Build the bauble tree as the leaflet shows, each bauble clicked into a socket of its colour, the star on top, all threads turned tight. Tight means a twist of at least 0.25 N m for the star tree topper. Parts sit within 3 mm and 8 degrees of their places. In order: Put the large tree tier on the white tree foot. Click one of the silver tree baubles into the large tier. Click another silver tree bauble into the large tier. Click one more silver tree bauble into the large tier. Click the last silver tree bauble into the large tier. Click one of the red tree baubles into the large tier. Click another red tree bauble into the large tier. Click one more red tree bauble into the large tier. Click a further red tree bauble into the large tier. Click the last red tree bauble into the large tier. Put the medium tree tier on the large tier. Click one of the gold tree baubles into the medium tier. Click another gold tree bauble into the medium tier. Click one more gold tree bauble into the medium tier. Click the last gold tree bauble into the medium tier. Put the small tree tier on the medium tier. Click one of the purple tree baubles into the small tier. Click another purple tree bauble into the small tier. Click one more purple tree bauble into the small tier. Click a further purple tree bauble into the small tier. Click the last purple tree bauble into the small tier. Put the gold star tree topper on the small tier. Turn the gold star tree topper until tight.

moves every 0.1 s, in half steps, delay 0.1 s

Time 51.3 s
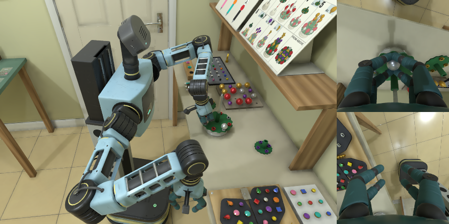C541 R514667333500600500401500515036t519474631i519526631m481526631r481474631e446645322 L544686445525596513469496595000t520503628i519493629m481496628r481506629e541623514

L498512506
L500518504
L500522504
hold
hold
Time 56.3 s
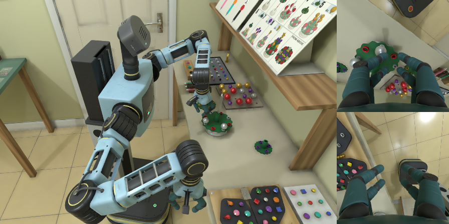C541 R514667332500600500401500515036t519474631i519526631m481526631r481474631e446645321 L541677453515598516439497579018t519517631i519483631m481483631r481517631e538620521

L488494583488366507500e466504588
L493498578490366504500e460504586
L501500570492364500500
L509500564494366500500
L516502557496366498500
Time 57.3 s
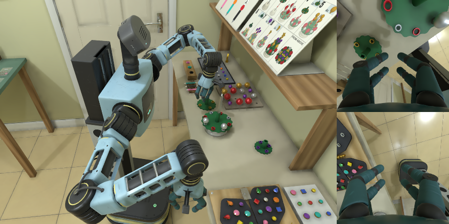C541 R514667333500600500401500515036t519474631i519526631m481526631r481474631e446645321 L544676480490599502448497414018t519517631i519483631m481483631r481517631e524623550

L546506534502366504500
L549506534502366506500
L553506532500366506500
L555506532498368506500e485510517
L559508531496368506500e483506517
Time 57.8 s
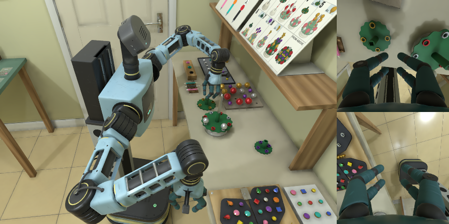C541 R514667333500600500401500515036t519474631i519526631m481526631r481474631e446645321 L554677486488599492539497408018t519517631i519483631m481483631r481517631e520625555

L565508533492368508500e483506517
L570510535490366508500
L576512537486366507500
L582514539484368503500
L590516542482368501500
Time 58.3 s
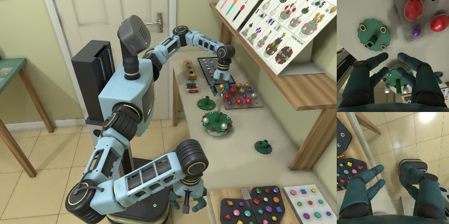C541 R514667333500600500401500515036t519474631i519526631m481526631r481474631e446645322 L569679493496597478597498476018t519517631i519483631m481483631r481517631e517627559

L600520550478368497500
L611522559476368493500e487512513
L619526571480368489500
L626528583485370489500
L620528593496370496500
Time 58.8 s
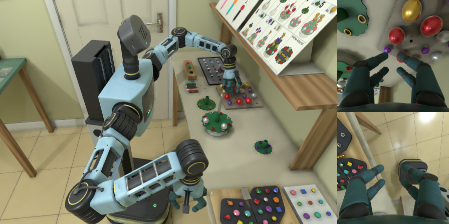C541 R514667333500600500401500515036t519474631i519526631m481526631r481474631e446645322 L591684504523593472578500563018t519517631i519483631m481483631r481517631e514631561

L608528601507372512500
L584524596511384528500e573476429
L558518582512402540500
L531508561508426540500
L512502540503450534500
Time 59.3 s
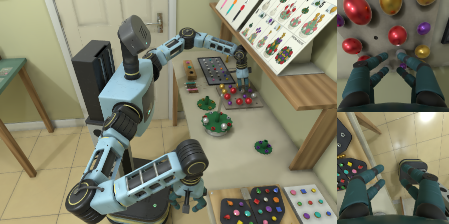C541 R514667333500600500401500515036t519474631i519526631m481526631r481474631e446645322 L609689521524597495514502599018t519517631i519483631m481483631r481517631e524628552

L503500522503470522500
L498500510501486512500
hold
hold
hold
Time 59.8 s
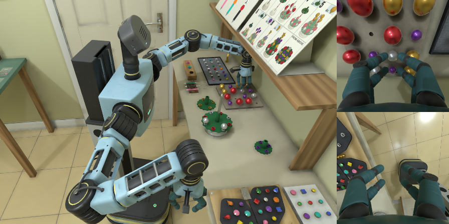C541 R514667333500600500401500515036t519474631i519526631m481526631r481474631e446645322 L610690526509600500490500600018t519517631i519483631m481483631r481517631e531628544

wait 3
L498514500502500500500t500504500i500496500m500496500r500505500
L498528500
L498538500502498500500r500504500
L498538500
L498530500
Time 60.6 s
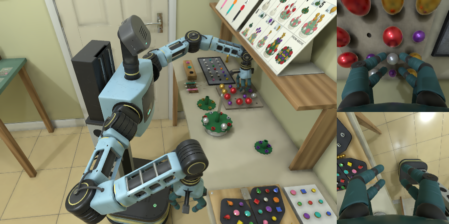C541 R514667333500600500401500515036t519474631i519526631m481526631r481474631e446645322 L610693526509600501490499600025t519520631i519480631m481480631r481521631e531629544

L498522500
hold
hold
hold
hold
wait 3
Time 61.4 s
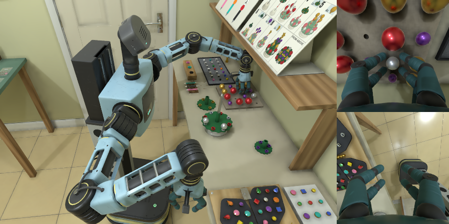C541 R514667333500600500401500515036t519474631i519526631m481526631r481474631e446645322 L610698526509600502489499599026t519521631i519479631m481479631r481521631e532631544

hold
L496500500t500494500i500505500m500506500r500495500
hold
Lt500494500i500505500r500495500
Lt500494500i500505500m500506500r500495500
Lt500494500i500505500m500506500r500495500
Lt500494500i500505500m500506500r500495500
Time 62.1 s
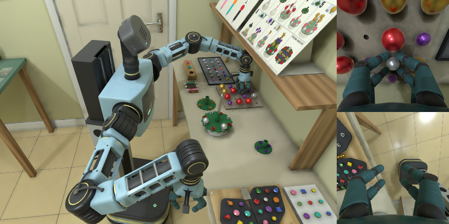C541 R514667333500600500401500515036t519474631i519526631m481526631r481474631e446645322 L610698526509600502489499599012t519513631i519485631m481486631r481515631e532631544

Lt500494500i500505500m500506500r500495500
Lt500500499i500505500m500500499r500497500
Li500503500m500500499r500500499
L500496500t500488494i500516492m500518491r500484492
L498476500t500477488i500529481m500533480r500469481
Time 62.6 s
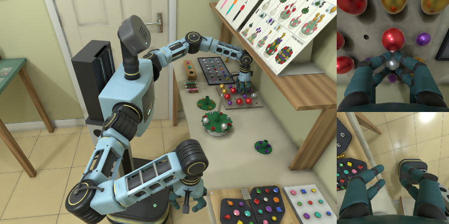C541 R514667333500600500401500515036t519474631i519526631m481526631r481474631e446645322 L610698526509600502489499599004t519510631i519490631m481488632r481512631e532631544

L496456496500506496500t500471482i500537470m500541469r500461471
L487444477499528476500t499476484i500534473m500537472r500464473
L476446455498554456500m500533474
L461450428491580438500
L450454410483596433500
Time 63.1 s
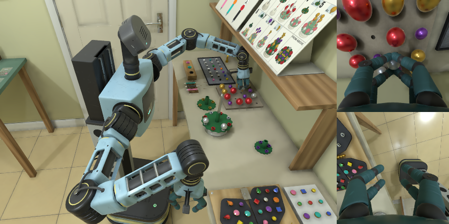C541 R514667333499600500401500515036t519474631i519526631m481526631r481474631e446645322 L609690522523597499506500600000t520503628i519493629m481497628r481507629e527628549

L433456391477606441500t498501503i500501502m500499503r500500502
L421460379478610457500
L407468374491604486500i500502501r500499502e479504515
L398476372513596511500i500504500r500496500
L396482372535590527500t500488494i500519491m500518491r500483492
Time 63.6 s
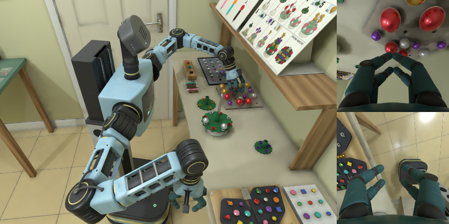C541 R514667333500600500401500515036t519474631i519526631m481526631r481474631e446645321 L595682499538586465570498571000t519506632i519492632m481494632r481508632e512633564

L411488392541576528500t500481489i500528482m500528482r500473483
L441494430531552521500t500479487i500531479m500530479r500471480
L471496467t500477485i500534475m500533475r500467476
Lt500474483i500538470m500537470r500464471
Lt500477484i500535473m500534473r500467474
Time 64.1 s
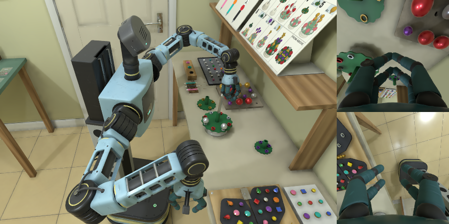C541 R514667332500600500401500515036t519474631i519526631m481526631r481474631e446645321 L581680483513596473593498538000t519503630i519494631m481496631r481506631e521625554

Lt500483489i500527481m500526481r500474482
Lt500490494i500518489m500517489r500483490
Lt500497498i500509495m500508495r500493496
Lt500500499i500503498m500502498r500499498
Lt500500499i500502498m500502498r500499498
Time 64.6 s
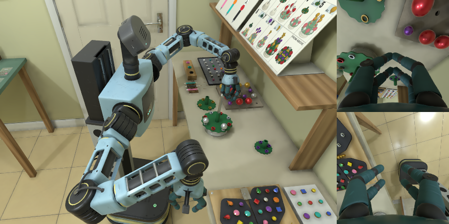C541 R514667333500600500401500515036t519474631i519526631m481526631r481474631e446645321 L581680483512596473593499537000t519504630i519494631m481496631r481507631e522625553

Lt500500499m500502498
L509500516496488498500t500504501i500497500m500496500r500503500
L521502533492474496500t500517501i500485501m500483501r500515501
L543506562488454493500t500526501i500475501m500473501r500524501
L562508585482438489500t500524500i500476500m500475501r500523501
L579510609479426485500t500514500i500484500r500515500
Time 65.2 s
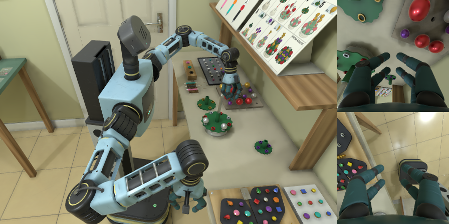C541 R514667333500600500401500515036t519474631i519526631m481526631r481474631e446645321 L584680487516594471588499547021t519520631i519482632m481483631r481519631e520626556

L589508620479422481500t500505500m500493500
L585506618483430481500t500501500i500498500r500502500
L575504605487442481500t500499500
L557502580491458484500i500501500m500501500r500499500
L538500556496472490500e492498504
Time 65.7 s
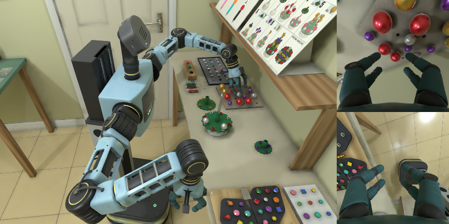C541 R514667333500600500401500515036t519474631i519526631m481526631r481474631e446645321 L600682506538588472559500581050t519533631i519467632m481467631r481533631e513632563

L523498533498484494500t500499500e498496500
Lt500499500r500499500
Li500501500m500501500
Lt500499500r500499500
L498498500r500499500
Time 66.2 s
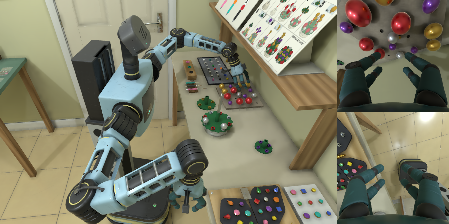C541 R514667333500600500401500515036t519474631i519526631m481526631r481474631e446645321 L607682516547585476545500589048t519532631i519468632m481468631r481532631e512633563

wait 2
L498526500500502500500
L496550500500504500500
L496568500
L496564500500504498500
L498552500
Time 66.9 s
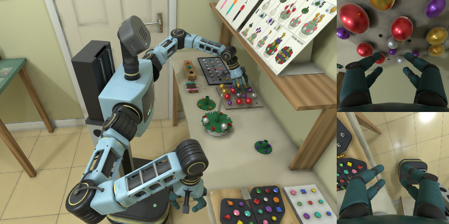C541 R514667333500600500401500515036t519474631i519526631m481526631r481474631e446645321 L607688516547585476546500589047t519532631i519468632m481468631r481532631e513634563

L498536502
L498520502
hold
L498502500
hold
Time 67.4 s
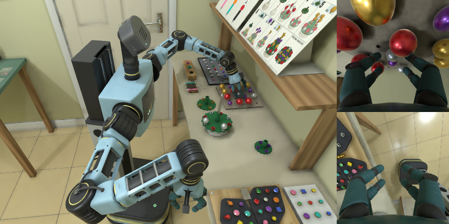C541 R514667333500600500401500515036t519474631i519526631m481526631r481474631e446645321 L607696516547585475547499588047t519532631i519468632m481468631r481532631e513636563

hold
L498500500t500488500i500513500m500512500r500488500
hold
Lt500488500i500513500m500513500r500488500
L498496500t500496499i500506498m500506498r500495499
L498480500t500488495i500520492m500518493r500482493
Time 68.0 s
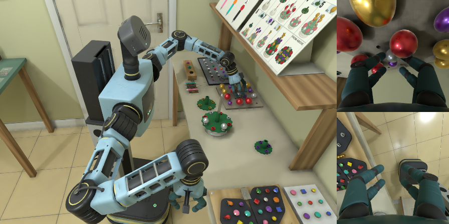C541 R514667333500600500401500515036t519474631i519526631m481526631r481474631e446645321 L607696516547585475547499588027t519521632i519478632m481479632r481521631e513636563

L498462496498502500500t500477489i500535481m500531483r500469483
L497440476498510498500t500471485i500542474m500536476r500463476
L496430450496522496500t500473486m500525483r500475483
L492432418496538494500t500472486i500543473m500524484r500476484e519476483
L487446392496550492500
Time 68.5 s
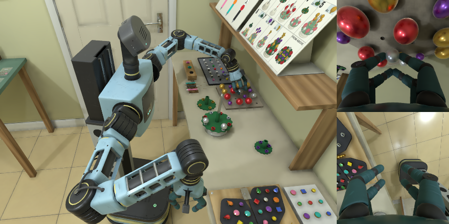C541 R514667333500600500401500515036t519474631i519526631m481526631r481474631e446645321 L606688513547584472551500586023t519519630i519480631m481495625r481505625e513635563

L481468377496558494500
L474494369498562498500
L468520371500566502500
L465542377504564504500
L465550393504558504500
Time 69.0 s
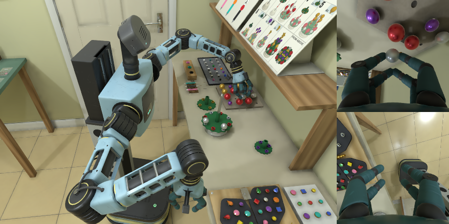C541 R514667333500600500401500515036t519474631i519526631m481526631r481474631e446645321 L603683489535583456579500561023t519518630i519480631m481495625r481505625e520631557

L470548413504550502500
L475538437502538502500
L482528459502526502500
L489516478
L496506492500506500500
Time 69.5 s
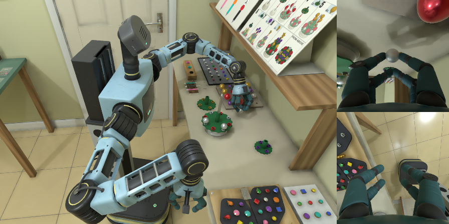C541 R514667333500600500401500515036t519474631i519526631m481526631r481474631e446645322 L597692471517585449595500532023t519518630i519480631m481495625r481505625e529634548

hold
L498500500
hold
hold
L498514500e502496496
L498526502e504504496
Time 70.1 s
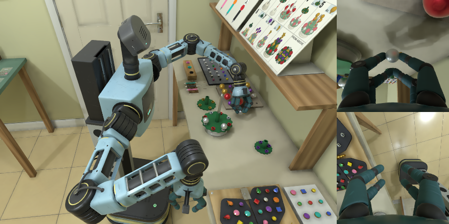C541 R514667333500600500401500515036t519474631i519526631m481526631r481474631e446645322 L596693470515585449596500529023t519518630i519480631m481495625r481505625e530634547

L498534502e506506494
L498532502
L498522502
L498512502
hold
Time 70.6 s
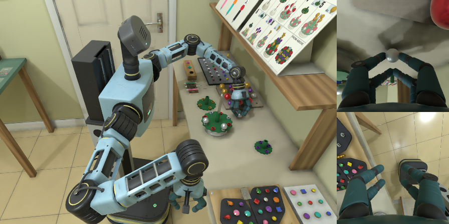C541 R514667333500600500401500515036t519474631i519526631m481526631r481474631e446645321 L596698470515585449596500529023t519518630i519480631m481495625r481505625e530635547

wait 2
Lt500479491i500535481m500519488r500481488
L498500500t500493498i500513496m500507497r500493497
Lt500501500i500499500m500499500r500501500
Lt500503500i500497500m500497500r500503500
Lt500505500i500495500m500495500r500505500
L498494502t500512500i500489499m500482503r500517503
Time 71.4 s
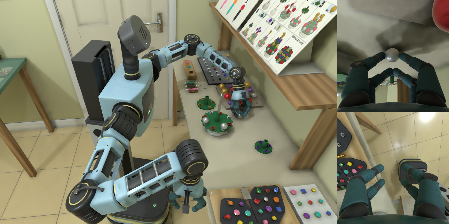C541 R514667333500600500401500515036t519474631i519526631m481526631r481474631e446645321 L596699470515585449596500529027t519521630i519477631m481493626r481507626e531635547

L498478502i500491499m500480504r500519504
L498456502t500506501i500495500m500482504r500518504
L498430500m500488502
L498416500r500507501
L498432500m500496501r500504501
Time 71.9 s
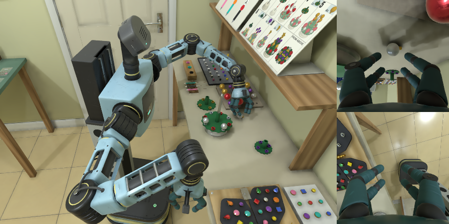C541 R514667333500600500401500515036t519474631i519526631m481526631r481474631e446645321 L596694470515585449596500529047t519531631i519468631m481473630r481527630e530634547

hold
L498484502
hold
hold
hold
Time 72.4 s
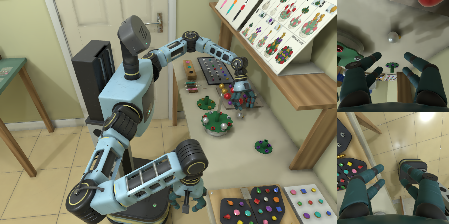C541 R514667333500600500401500515036t519474631i519526631m481526631r481474631e446645322 L596685470515585449596500529046t519531631i519469631m481469631r481531631e529631547

L498500500
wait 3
L498500500498486498500
L498500500498470498500
L498500502494446496500
L498500502492426494500
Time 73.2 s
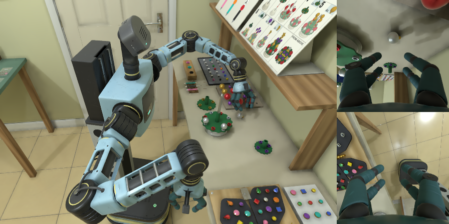C541 R514667333500600500401500515036t519474631i519526631m481526631r481474631e446645322 L596685470520584450593500538046t519531631i519469631m481469631r481531631e528631548

L498500506488410491500
L496500504485402487500e484474509
L494498506483408483500
L494496504485422481500e502504500
L496496504487442483500
